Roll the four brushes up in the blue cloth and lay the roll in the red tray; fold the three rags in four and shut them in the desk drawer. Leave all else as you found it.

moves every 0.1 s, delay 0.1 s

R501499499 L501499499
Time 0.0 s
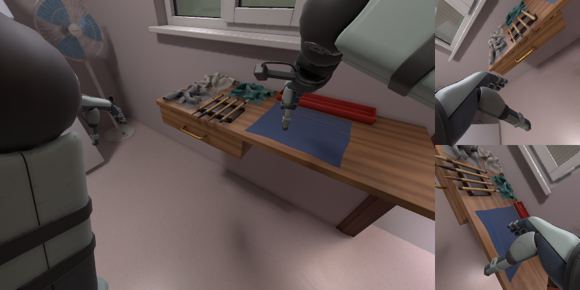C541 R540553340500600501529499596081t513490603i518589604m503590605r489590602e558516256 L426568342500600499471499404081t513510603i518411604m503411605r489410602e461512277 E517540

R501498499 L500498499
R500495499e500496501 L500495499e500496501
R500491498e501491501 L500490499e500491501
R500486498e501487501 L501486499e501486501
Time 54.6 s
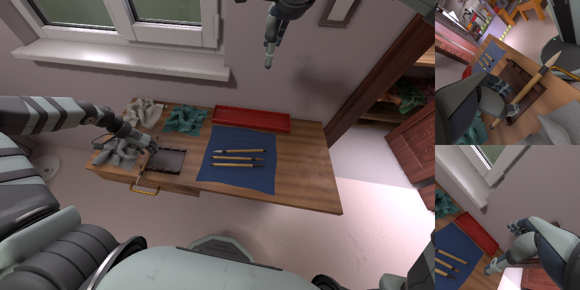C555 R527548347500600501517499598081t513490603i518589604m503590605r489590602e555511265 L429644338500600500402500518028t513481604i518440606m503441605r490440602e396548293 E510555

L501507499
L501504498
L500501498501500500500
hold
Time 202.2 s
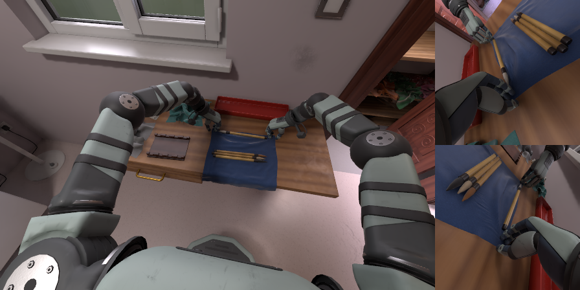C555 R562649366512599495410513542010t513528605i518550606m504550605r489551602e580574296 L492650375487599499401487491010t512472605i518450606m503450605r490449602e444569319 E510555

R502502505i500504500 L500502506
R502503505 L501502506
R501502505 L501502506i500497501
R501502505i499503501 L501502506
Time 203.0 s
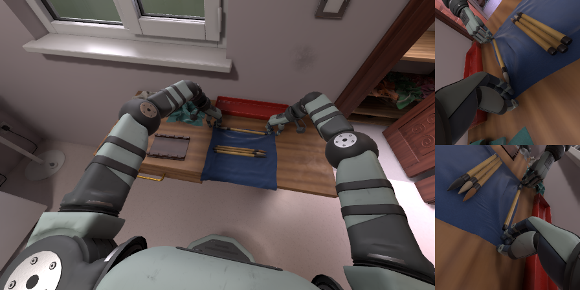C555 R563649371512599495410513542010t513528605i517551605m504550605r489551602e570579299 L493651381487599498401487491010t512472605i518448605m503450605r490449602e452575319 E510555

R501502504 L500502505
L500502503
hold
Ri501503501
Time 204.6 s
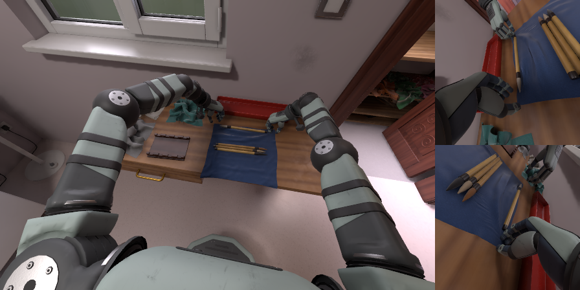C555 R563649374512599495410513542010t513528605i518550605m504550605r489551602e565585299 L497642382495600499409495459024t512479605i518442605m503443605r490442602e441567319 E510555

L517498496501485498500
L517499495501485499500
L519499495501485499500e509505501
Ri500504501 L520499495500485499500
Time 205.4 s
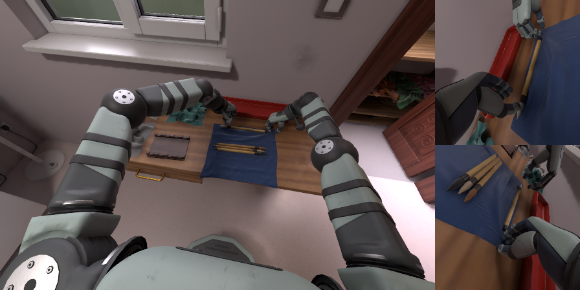C555 R563649374512599495410513542010t513528605i517550605m504550605r489551602e565585299 L511641380499600499434498425024t512479605i518442605m503443605r490442602e447567319 E510555

L518502496501485499500
Ri500504501 L518504496500485500500
L519506497500485500500
L520507498501485500500
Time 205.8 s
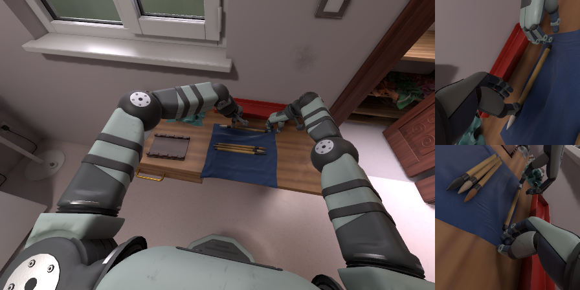C555 R563649374512599495410513542010t513528605i518551605m504550605r489551602e565585299 L520642378500600499455499411024t512479605i518442605m503443605r490442602e456568318 E510555

L520509498500485500500
L520509498500485500500
L514505498501490500500
L505502498501496500500
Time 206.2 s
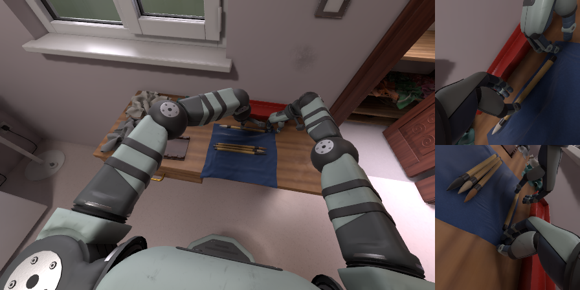C555 R563649374512599495410513542010t513528605i518551605m504550605r489551602e565585299 L527645378500600499473499404024t512479605i518442605m503443605r490442602e471573315 E510555

L499500499500499500500
R499502496499500499500
hold
L499499499
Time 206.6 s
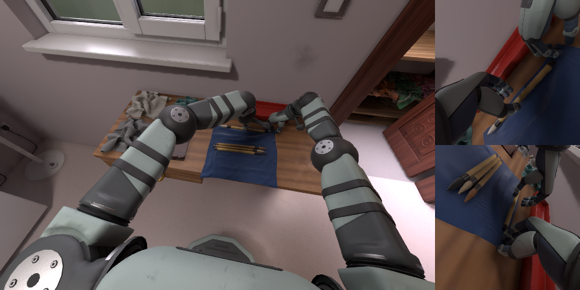C555 R563649374513599494410514542010t513528605i518551605m504550605r489551602e565585299 L530646377500600500480500402024t512479605i518442605m503443605r490442602e474574314 E510555

hold
L499501499
L499504498
L499506497
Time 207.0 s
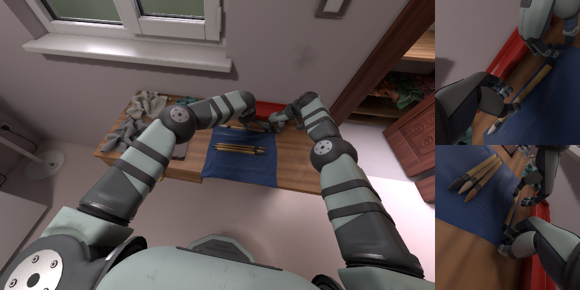C555 R563649374513599494410514542010t513528605i518551605m504550605r489551602e565585299 L530647377500600500479500402024t512479605i518442605m503443605r490442602e474574314 E510555

L498507497
hold
Ri500502500
L499499499
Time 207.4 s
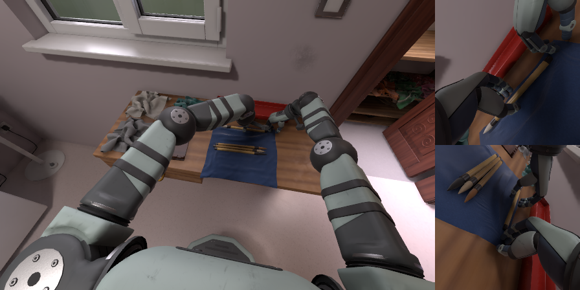C555 R563649374513599494410514542010t513528605i518551605m504550605r489551602e565585299 L530649377500600500479500402024t512479605i518442605m503443605r490442602e474575314 E510555

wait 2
L499500499
Ri501502501 L499502499
L499503498
L499503498
Ri500502501 L499502499
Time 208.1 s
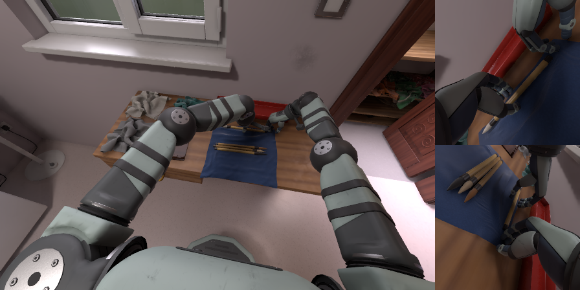C555 R563649374513599494410514542010t513528605i518551605m504550605r489551602e565585299 L530650377500600500479500402024t512479605i518442605m503443605r490442602e474576314 E510555

L499502499
L500503498
L499504498
R499499497500500500500i500501501 L499499499
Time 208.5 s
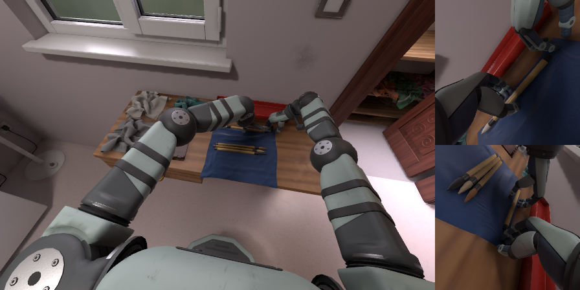C555 R563649374513599494410514542010t513528605i518551605m504550605r489551602e565585299 L530651377500600500479500402024t512479605i518442605m503443605r490442602e474576314 E510555

Lt501500500
hold
hold
hold
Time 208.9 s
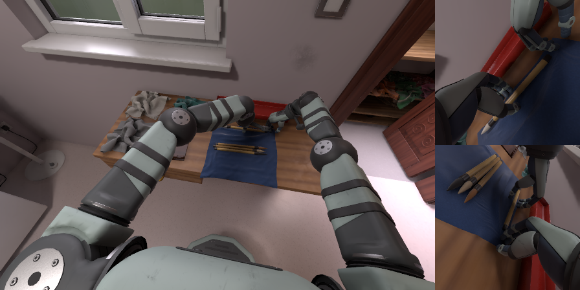C556 R563649374513599494410514542010t513528605i518551606m504550605r489551602e564585299 L530651377500600500479499402024t512479604i518442605m503443605r490442602e474576314 E510555

hold
Lt500497500i500502500m500502500r500503500
Ri500501500 Lt500495500i500505500m500505500r500505500
Lr500505500
Lt500496500i500505500m500505500r500505500
Ri500501500 Lt500496500i500505500m500504500r500504500
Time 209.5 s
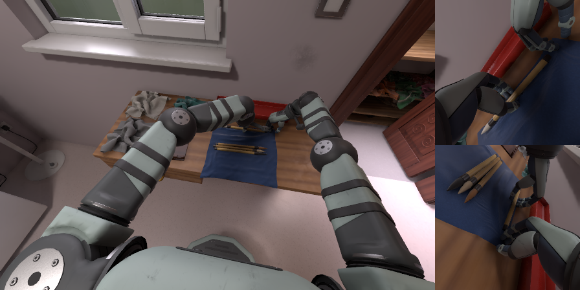C556 R563649374513599494410514542010t513528605i518551606m504550605r489551602e564585299 L530651377500600500479500402015t513475604i518446605m503447605r490447602e474576314 E510555

L499500498t500498500i500501500m500501500r500505500
Lt501490497i500506498m500503499r500505500
Lt501482494i499510497m501505498r500505500
Ri500501500 Lt502481493i499511496m501506498r500504499
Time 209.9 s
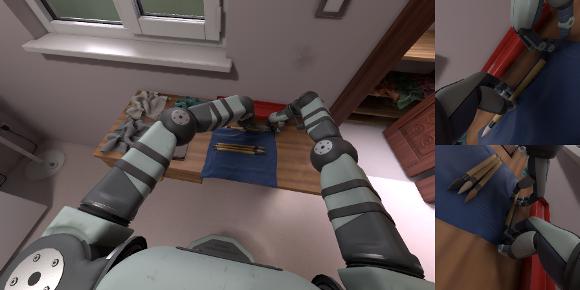C556 R563649374513599494410514542010t513528605i518551606m504550605r489551602e564585299 L530651377500600500479500402010t513472604i518449605m503450605r490452602e474576314 E510555

hold
Li500511496r500504498
Ri499500500 Lr500503499
Lt500485495i500510497
L499499499t500487495i499508497r501502499
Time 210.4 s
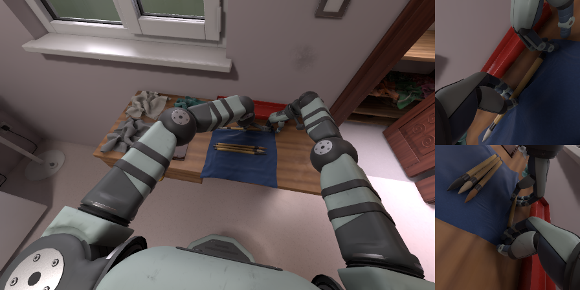C556 R563649374513599494410514542010t513528605i517551605m504550605r489551602e564585299 L530651377500600500479500402007t514470604i518450605m504451605r489454602e474576314 E510555

L499497499t500488496i499508498m500503499
L499495499t500490497i500507498
Ri501500500 L499493499t500491497i500506498r500501500
L499493499t499493498i500505498m500502499r499500500
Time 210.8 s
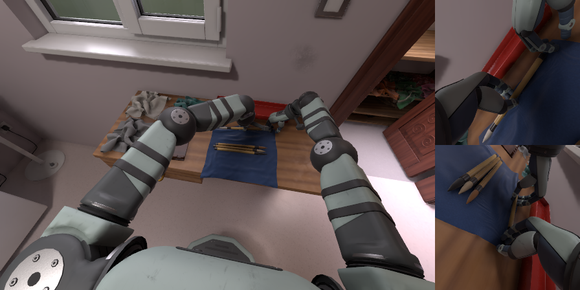C556 R563649374513599494410514542010t513528605i517551605m504550605r489551602e564585299 L530649377500600500479499402007t514471604i518450606m504452605r490455602e474575314 E510555

L499493498t499494499i500504499
L499494498t499495499m500501500
Lt499495499i500503499r501500500
Lt499496499
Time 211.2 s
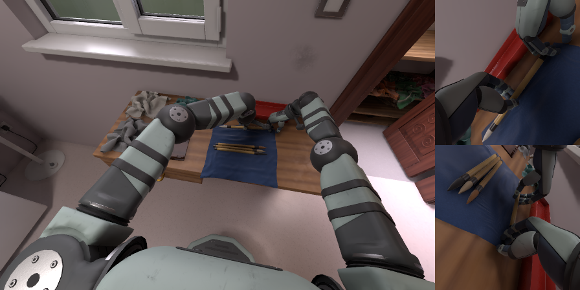C556 R563649374513599494410514542010t513528605i518550605m504550605r489551602e564585299 L530647376499600500479500402008t514471605i518450606m504451605r489454602e473574314 E510555

Lt499497499
Li500502500
L498499497501501499500t500498500i500501500
L498499494t500499500i500501500m499500500
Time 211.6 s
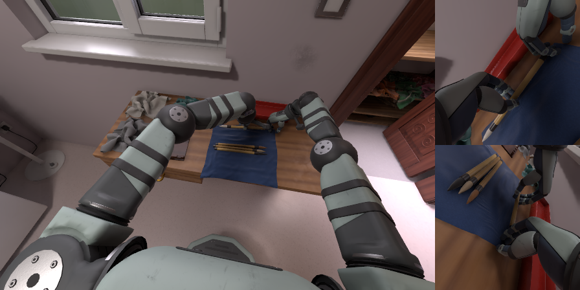C556 R563649374513599494410514542010t513528605i518550605m504550605r489551602e564585299 L530647376500600500479500402009t514472605i518449606m504451605r490454602e473574314 E510555

L497499492500501500500i500501500m500501500
L497499491500501500500t500499500m501500500
L497499492500501500500m501500500
L498499492500502500500
